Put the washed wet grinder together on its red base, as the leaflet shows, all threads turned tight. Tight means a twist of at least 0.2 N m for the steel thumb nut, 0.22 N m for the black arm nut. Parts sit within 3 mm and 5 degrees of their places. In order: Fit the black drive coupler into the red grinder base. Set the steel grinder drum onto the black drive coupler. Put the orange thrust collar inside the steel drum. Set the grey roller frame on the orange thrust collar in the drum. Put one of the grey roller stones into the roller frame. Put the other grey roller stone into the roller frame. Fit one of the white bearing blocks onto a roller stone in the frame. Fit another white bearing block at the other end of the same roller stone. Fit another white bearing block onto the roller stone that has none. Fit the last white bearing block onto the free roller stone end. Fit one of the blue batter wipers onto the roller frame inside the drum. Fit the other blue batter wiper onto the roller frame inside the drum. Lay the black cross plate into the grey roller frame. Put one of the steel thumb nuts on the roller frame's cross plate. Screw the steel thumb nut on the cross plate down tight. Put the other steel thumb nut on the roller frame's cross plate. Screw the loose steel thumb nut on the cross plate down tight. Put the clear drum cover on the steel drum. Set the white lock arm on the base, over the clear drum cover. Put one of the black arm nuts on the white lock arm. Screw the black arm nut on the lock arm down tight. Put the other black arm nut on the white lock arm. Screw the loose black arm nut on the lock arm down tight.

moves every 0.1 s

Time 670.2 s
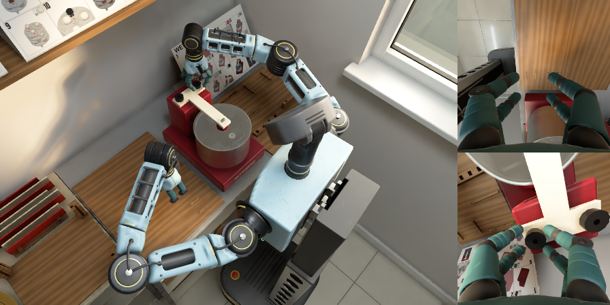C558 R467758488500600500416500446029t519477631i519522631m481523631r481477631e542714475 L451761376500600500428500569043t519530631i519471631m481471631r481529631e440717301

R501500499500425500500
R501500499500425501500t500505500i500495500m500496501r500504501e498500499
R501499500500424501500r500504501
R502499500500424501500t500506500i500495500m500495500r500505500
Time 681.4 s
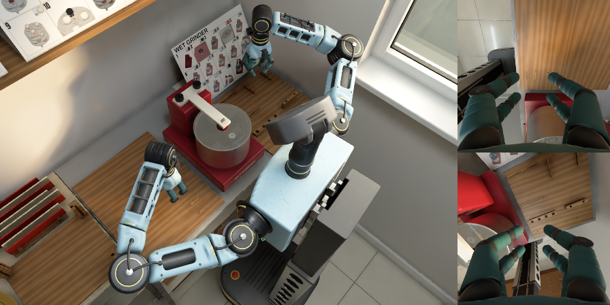C558 R523745494500600500591500542029t518477631i519523631m481522631r481477631e595713482 L451761376500600500428500569043t519530631i519471631m481471631r481529631e440717301

done
